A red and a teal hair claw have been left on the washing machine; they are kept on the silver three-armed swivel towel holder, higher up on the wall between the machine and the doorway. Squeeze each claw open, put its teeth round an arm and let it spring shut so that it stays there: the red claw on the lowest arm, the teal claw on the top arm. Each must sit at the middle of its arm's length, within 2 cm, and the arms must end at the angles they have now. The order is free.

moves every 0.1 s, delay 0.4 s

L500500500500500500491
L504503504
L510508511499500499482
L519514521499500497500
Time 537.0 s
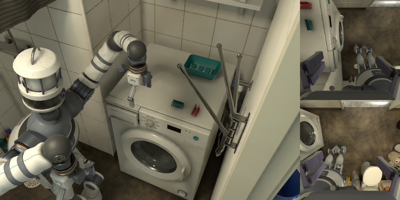C547 R443700341500600500458500409120e384671324 L489700441500600500457500410120e465672497

L527520530498500496475
L532523535498500496500
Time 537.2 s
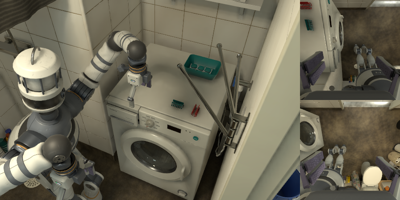C547 R443700341500600500458500409120e384671324 L489700441500600500457500410120e465672497

L533524537498500496491
L533523536499500495500e503526526
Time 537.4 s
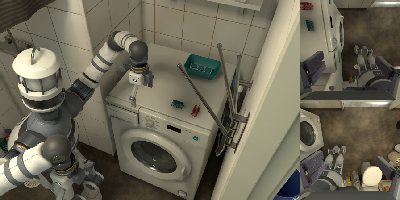C547 R443700341500600500458500409120e384671324 L491702443501600499457500410112e465673498

L533524536498500495490e506531524
L533524536498500495500e505531522
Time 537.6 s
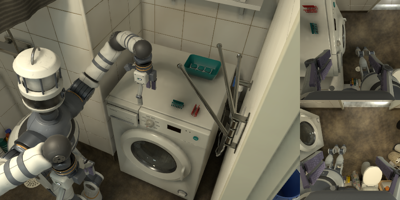C547 R443700341500600500458500409120e384671324 L497706449504600498457500410094e465676503

L534524537498500495491e502528520
L533524536499500494500e499524518
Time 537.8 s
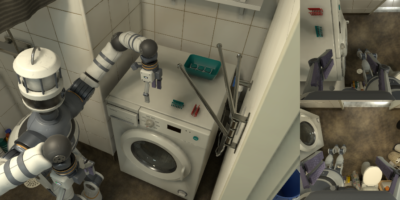C547 R443700341500600500458500409120e384671324 L503711457506600496457499410085e466681509

L533526536499500495490
L532531532499500495500
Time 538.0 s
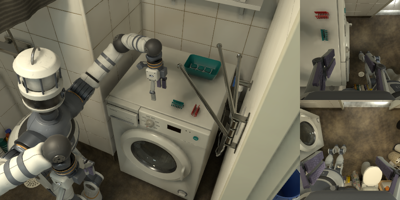C547 R443700341500600500458500409120e384671324 L510716464509599495457499410076e467686514

L529536527499500496491
L522537518
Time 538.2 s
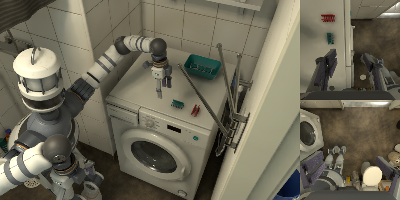C547 R443700341500600500458500409120e384671324 L516720471512599493457499410068e468692518

L515532511500499497500
L508521505
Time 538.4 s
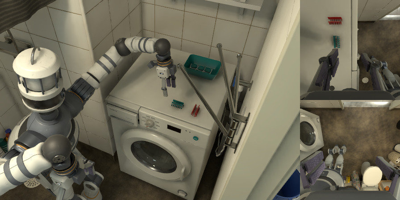C547 R443700341500600500458500409120e384671324 L523726478515599492457499410058e467697521

L504509501
hold
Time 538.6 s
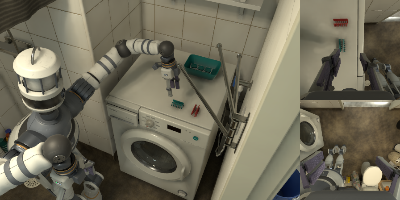C547 R443700341500600500458500409120e384671324 L528733482517598491456499410050e467701523

hold
hold
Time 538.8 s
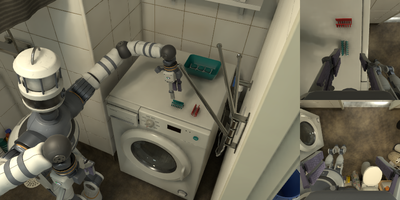C547 R443700341500600500458500409120e384671324 L531739484518598491457500410050e467704525

L502512504500500500492
L505524508500500500484
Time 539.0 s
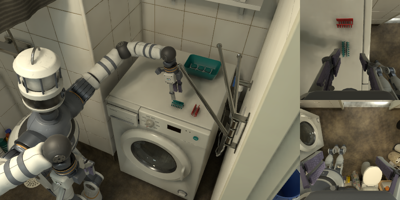C547 R443700341500600500458500409120e384671324 L531741484519598491457500410050e467705525

L507533511
L507531510
L505526506
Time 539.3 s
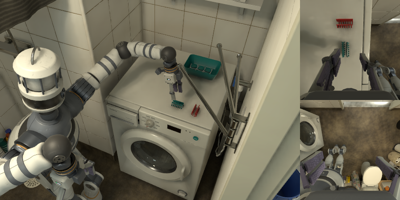C547 R443700341500600500458500409120e384671324 L531741484519598491457500410050e467705525

L503518502
L502512499
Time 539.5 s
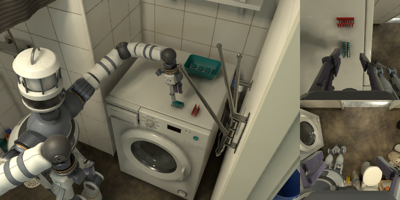C547 R443700341500600500458500409120e384671324 L532745486519598492457500410050e467706526

L502508499
L502506499
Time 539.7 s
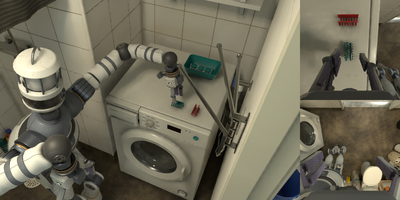C547 R443700341500600500458500409120e384671324 L534751488518598491457500410043e466709527

L501504500
hold
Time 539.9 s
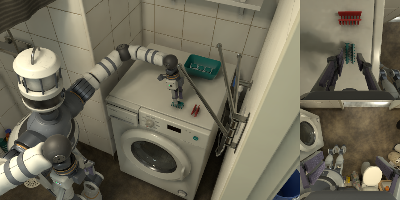C547 R443700341500600500458500409120e384671324 L534755488519598491457500410034e466710527

hold
hold
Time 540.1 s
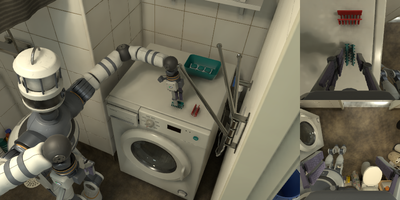C547 R443700341500600500458500409120e384671324 L535757488519598491457500410034e466710527

L500500500499500500475
hold
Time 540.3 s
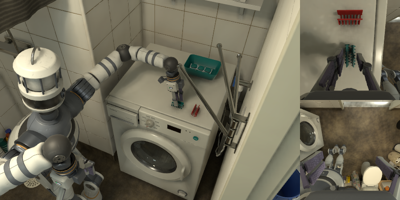C547 R443700341500600500458500409120e384671324 L535758488519598492457500410034e467710527

hold
hold
hold
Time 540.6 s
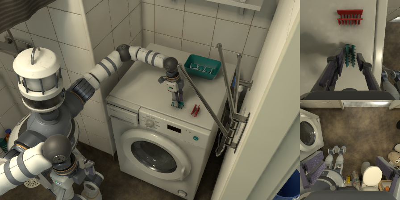C547 R443700341500600500458500409120e384671324 L535758488519598491457500410034e466711527

hold
hold
